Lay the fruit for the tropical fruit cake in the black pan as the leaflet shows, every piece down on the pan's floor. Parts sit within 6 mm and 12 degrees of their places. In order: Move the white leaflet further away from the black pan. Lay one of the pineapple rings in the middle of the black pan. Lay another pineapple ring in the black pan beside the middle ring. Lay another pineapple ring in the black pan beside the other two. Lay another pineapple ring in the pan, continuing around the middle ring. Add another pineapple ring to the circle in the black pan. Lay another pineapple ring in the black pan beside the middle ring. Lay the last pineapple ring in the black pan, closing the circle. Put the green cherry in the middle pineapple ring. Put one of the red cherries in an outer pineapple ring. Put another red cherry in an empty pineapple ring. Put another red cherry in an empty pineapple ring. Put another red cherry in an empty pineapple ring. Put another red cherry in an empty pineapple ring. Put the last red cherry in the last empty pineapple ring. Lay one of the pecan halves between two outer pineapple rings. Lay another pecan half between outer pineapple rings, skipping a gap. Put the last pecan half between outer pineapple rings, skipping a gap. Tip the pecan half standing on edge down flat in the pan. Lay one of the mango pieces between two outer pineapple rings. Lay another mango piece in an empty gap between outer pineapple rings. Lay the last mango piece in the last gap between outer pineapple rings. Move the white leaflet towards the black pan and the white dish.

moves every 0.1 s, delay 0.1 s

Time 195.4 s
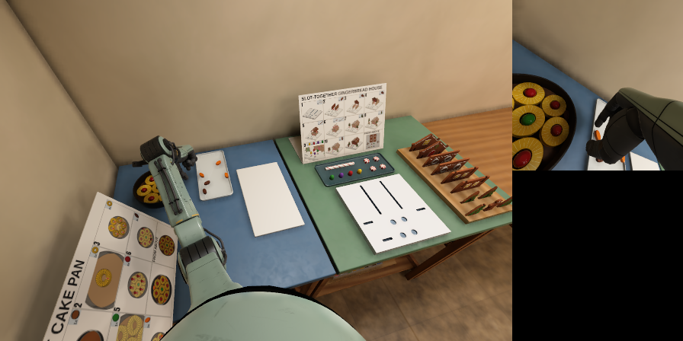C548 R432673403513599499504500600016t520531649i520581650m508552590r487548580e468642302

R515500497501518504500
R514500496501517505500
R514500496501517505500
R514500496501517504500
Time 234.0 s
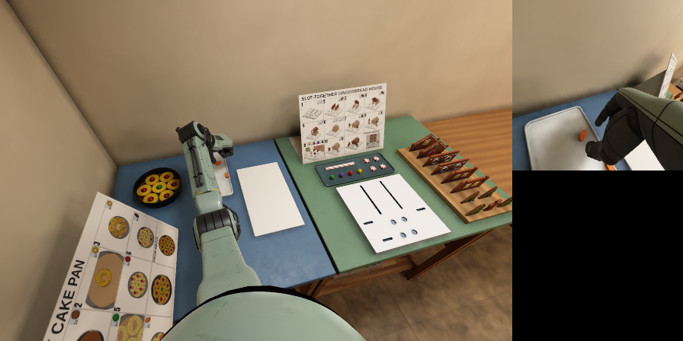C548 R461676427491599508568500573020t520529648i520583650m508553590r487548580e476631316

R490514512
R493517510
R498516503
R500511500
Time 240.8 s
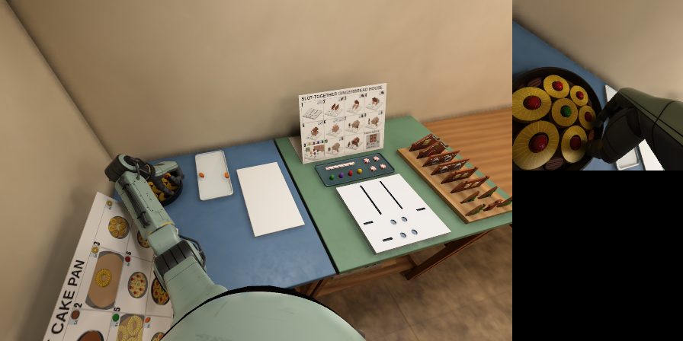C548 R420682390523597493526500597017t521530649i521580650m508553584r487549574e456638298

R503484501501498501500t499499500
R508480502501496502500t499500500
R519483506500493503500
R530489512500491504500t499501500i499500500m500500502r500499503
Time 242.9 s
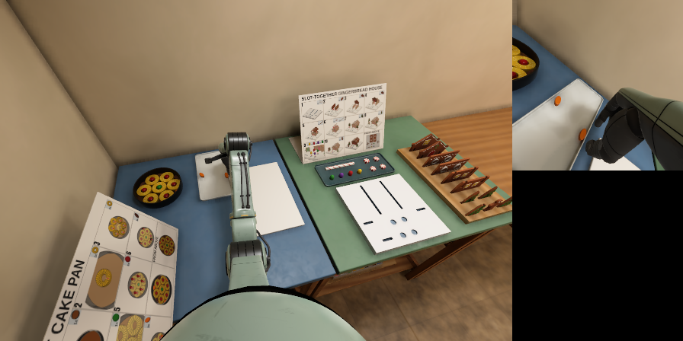C548 R472676412500600500470500595017t520530649i520581650m508552589r487548579e495647304

R487512510500506500500
R490514507500505500500
R497513502
R500510500i499500500
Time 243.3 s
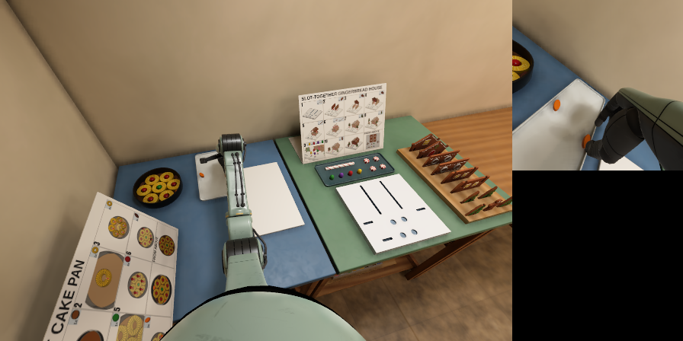C548 R469680414500600499476501597019t520530649i521583650m508552590r487548579e492646305

R501506500
R498503501
R495501503
R493501505
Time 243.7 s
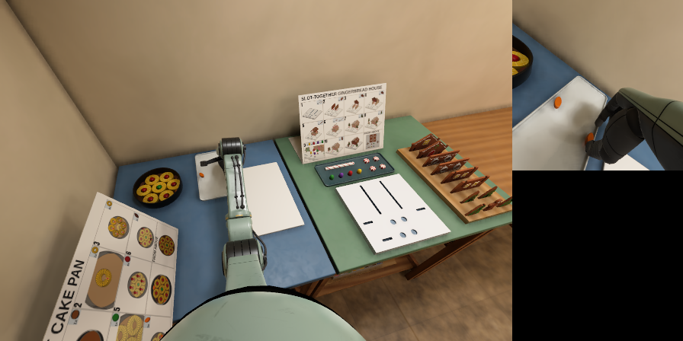C548 R469684415500600500476500597019t520530649i520583650m508552590r487548579e492646304

R493500505
R496497502
R500493498t500499499
R507489494
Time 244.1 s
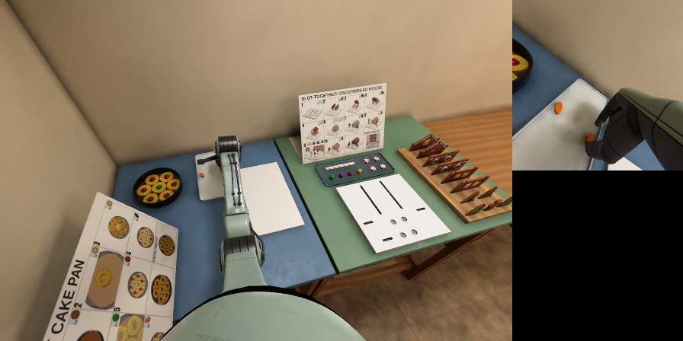C548 R466683417500600500476500597019t520529649i520583650m508552590r487548579e491645306

R511488493
R508492495
Rt500500501
R500500500
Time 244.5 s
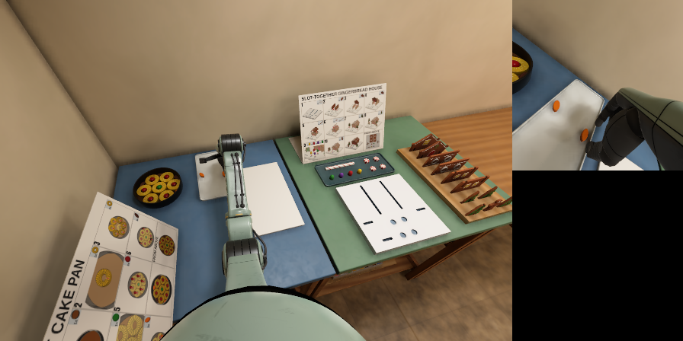C548 R469679414500600500476500597020t519528648i520583650m508552590r487548579e492646304

hold
R500500500t500501500
hold
hold
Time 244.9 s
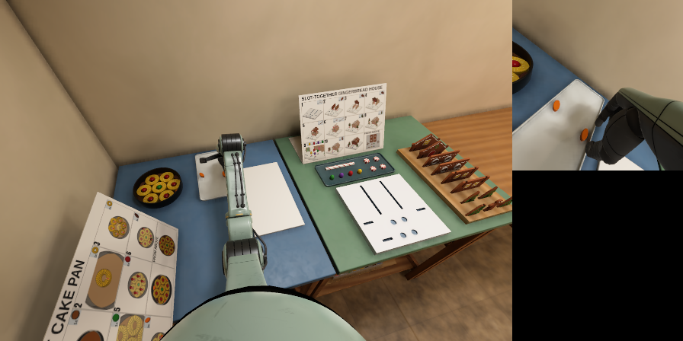C548 R469679414500600500476500597020t519528649i520583650m508552590r487548579e493646304

R498503500500495500500
R495506499500490500500
R494508499500489500500
R495507500500490500500
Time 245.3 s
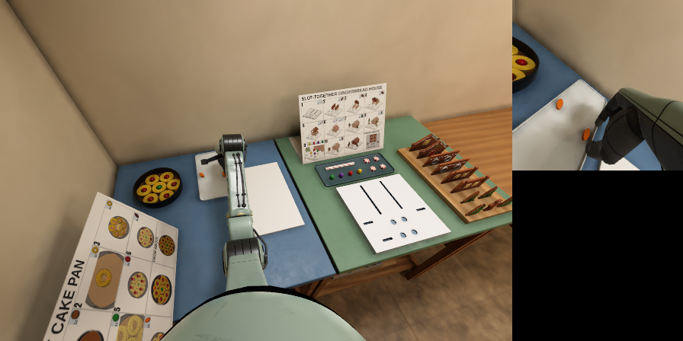C548 R468680414500600500469500595020t519529649i520583650m508552590r487548579e493646305

R498507500500494500500
R500507500
R500507499
R500506499
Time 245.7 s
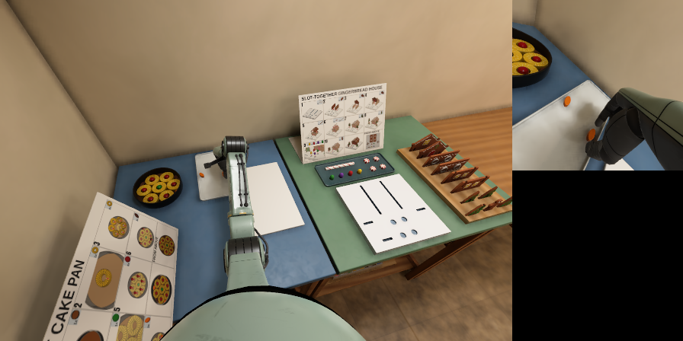C548 R467684414500600500460500591020t519529649i520583650m508552590r487548579e493646305

hold
R500501500
hold
hold
Rt500503500i500498500
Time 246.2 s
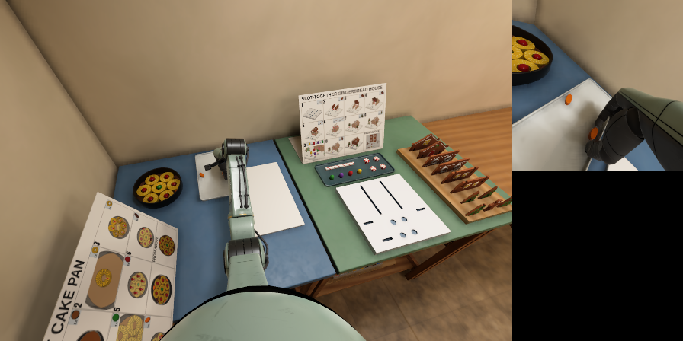C548 R467685414500600500460500592020t519529649i520583650m508552590r487548579e493646305

Rt500506500i501494500
hold
Rt500505500i501494500
Rt500505500i500494500
Rt500503499i500496499m500500499
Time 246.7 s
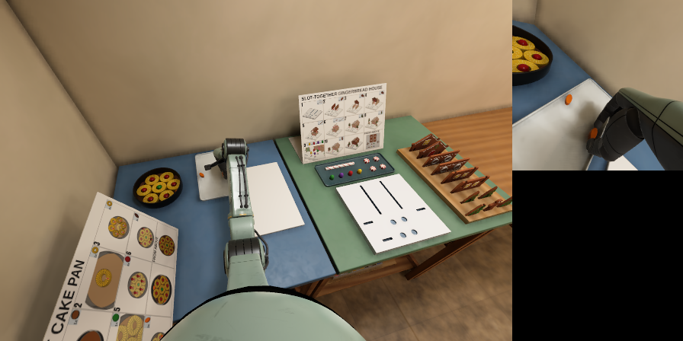C548 R467685414500600500460500592012t520534649i521578650m508552589r487548579e493646305

R500499500t500503498m500500497r500500497
R500494500m500500496
R499488500500499501500t500504499m500500496r500500496
R495483498500498502500m500500496r500501497
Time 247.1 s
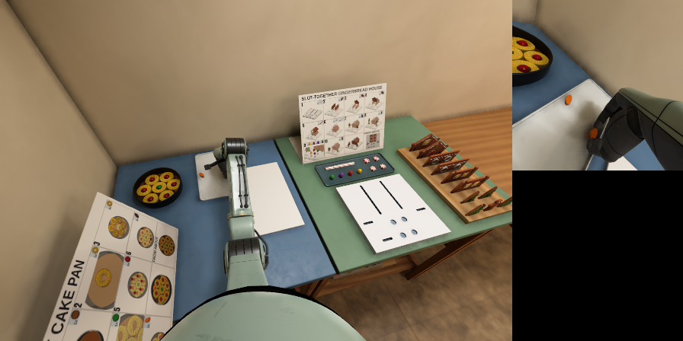C548 R467685414500600500460500592011t520534649i521577650m508553588r487549578e493646305

R488480495499497502500
R476483491498496503500
R466490487497496504500
R458494483497495505500
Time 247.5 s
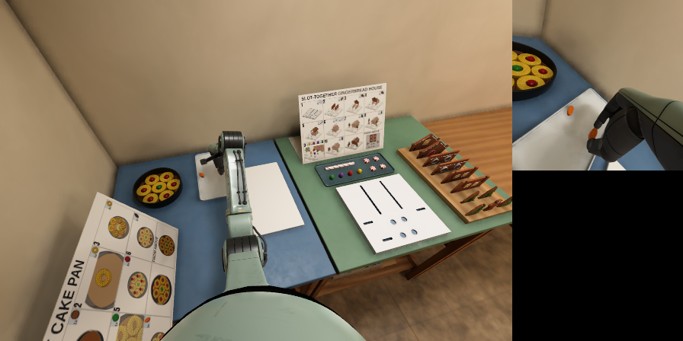C548 R461676411497600499456500590011t520535649i521577650m508553583r487549574e492645306

R454496482497494505500
R452496481497494505500
R452496481497494506500
R452496481496494506500
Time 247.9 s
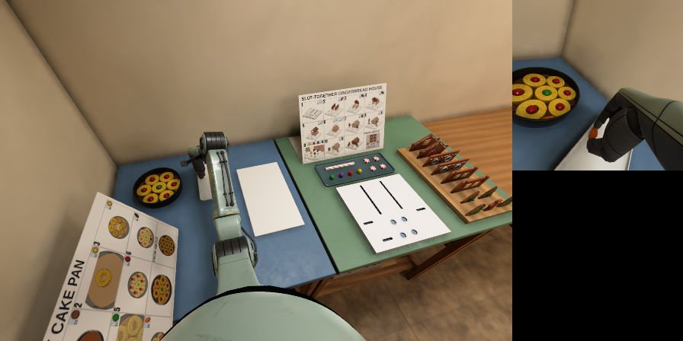C548 R441674403490599494449500586011t520535649i521577650m508553583r487550574e486645304

R452496481496493506500
R452496481496493506500
R452497481496494506500
R452497481496494506500
